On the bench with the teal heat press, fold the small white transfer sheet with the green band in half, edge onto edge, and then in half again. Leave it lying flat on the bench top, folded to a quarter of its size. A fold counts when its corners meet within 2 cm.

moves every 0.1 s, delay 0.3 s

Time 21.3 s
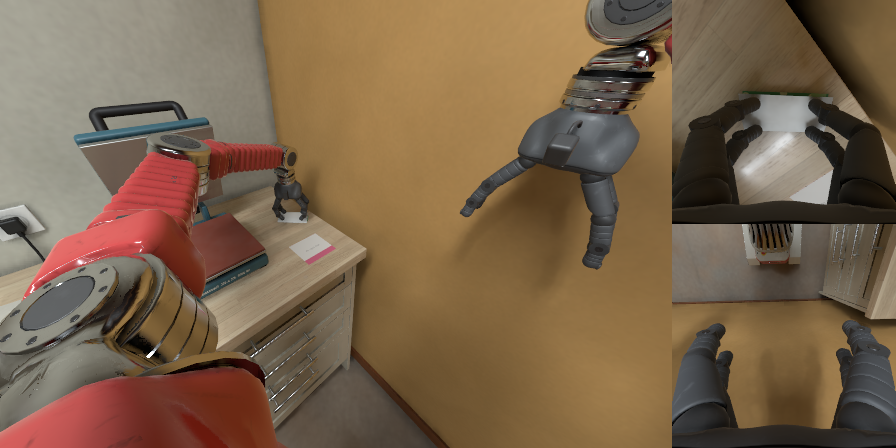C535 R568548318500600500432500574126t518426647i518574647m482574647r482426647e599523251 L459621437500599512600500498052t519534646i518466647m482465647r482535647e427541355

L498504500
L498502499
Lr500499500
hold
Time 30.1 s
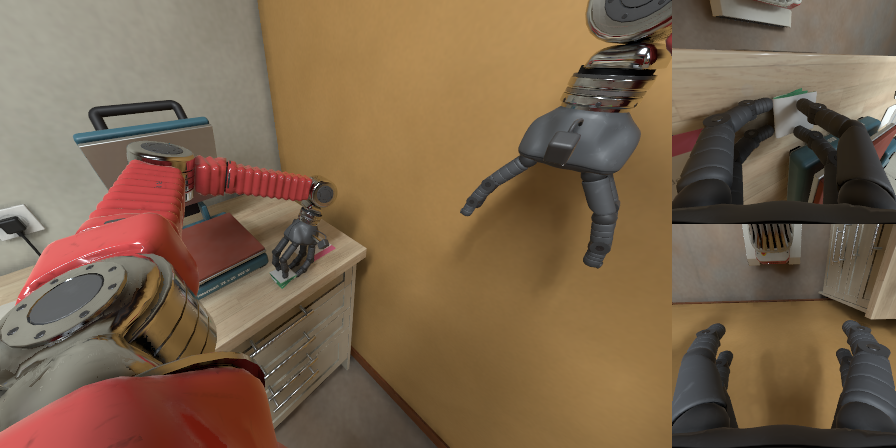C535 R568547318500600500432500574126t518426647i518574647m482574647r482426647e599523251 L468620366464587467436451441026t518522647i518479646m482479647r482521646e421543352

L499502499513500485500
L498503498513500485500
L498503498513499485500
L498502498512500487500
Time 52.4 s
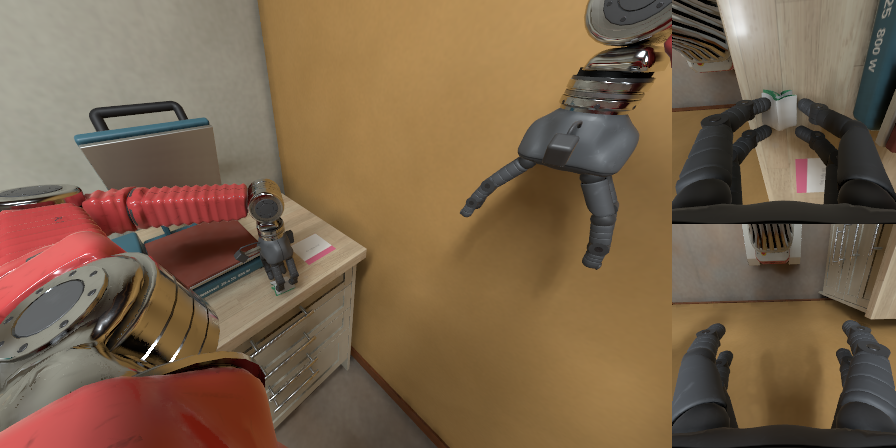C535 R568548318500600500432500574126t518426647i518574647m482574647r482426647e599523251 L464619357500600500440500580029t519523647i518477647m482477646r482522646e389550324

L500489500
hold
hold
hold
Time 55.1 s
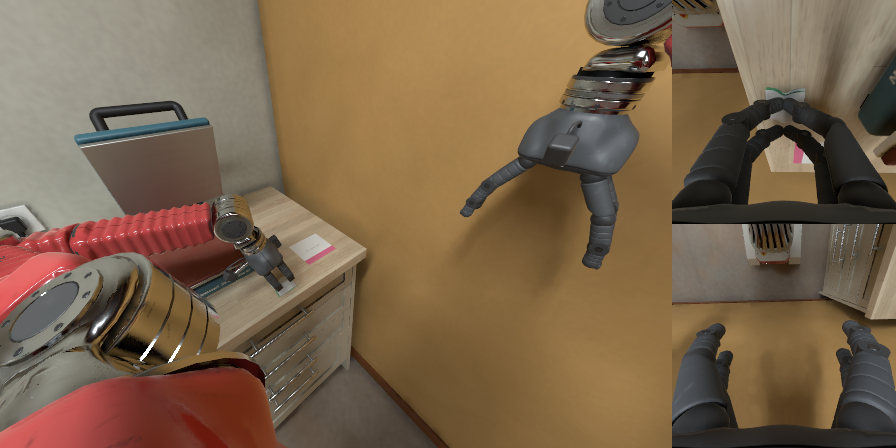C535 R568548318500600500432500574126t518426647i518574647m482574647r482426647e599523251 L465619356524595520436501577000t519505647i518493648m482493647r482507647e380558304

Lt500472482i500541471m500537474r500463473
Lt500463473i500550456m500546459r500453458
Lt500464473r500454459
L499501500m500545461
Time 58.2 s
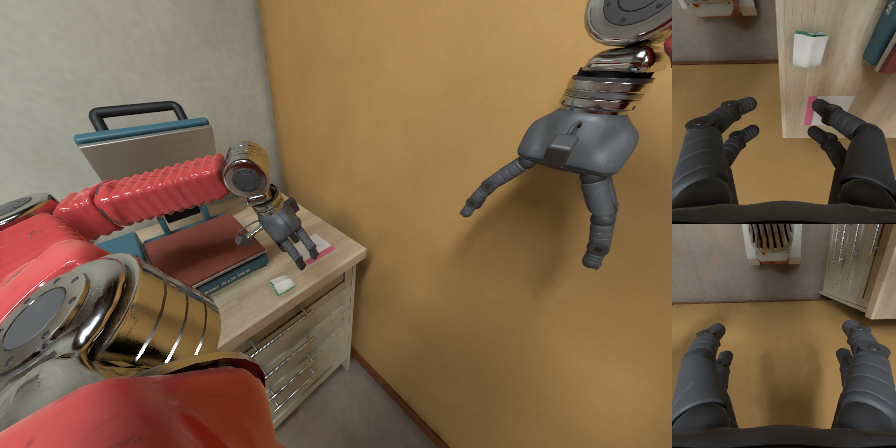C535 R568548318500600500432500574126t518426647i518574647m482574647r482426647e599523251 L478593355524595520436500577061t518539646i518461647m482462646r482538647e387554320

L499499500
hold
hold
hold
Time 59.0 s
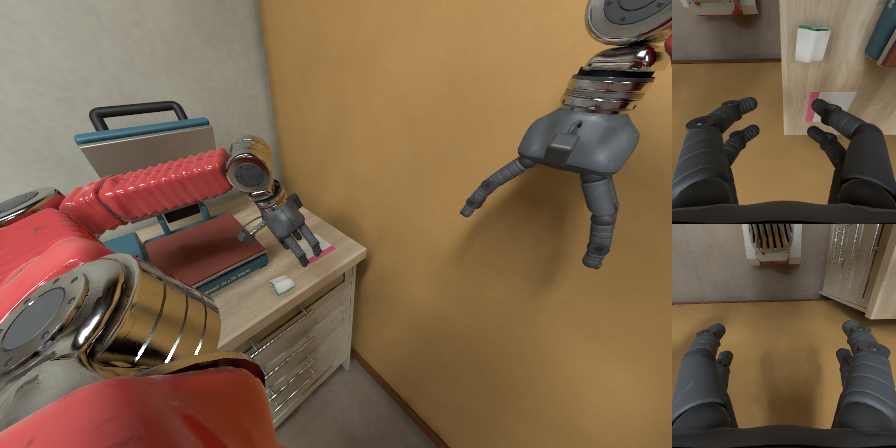C535 R568548318500600500432500574126t518426647i518574647m482574647r482426647e599523251 L480592356524595520436501577060t519538646i518462647m482462647r482538647e388553322

done
